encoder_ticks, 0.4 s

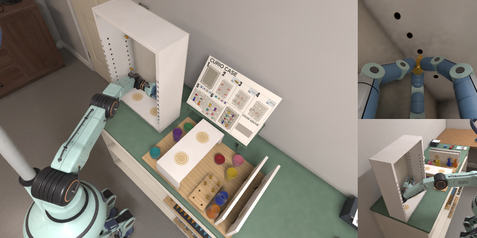R joints -27 73 39 -86 104 -89, 642 71 161, 21 -98 0, -48 -10 -87, 7, tips 0 -11 145, 11 7 145, -10 6 146. Torso joints 264. Base. Camera 57 -450 1071, 46 34 -82, 67 -74 7
1744,2884,2489,1069,3235,1036,7,0,-11,145,11,7,145,-10,6,146,264,0,0,2048

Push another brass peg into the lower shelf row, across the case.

1751,2865,2519,1070,3229,1047,21,0,12,131,-18,-10,121,20,-12,121,264,0,0,2048
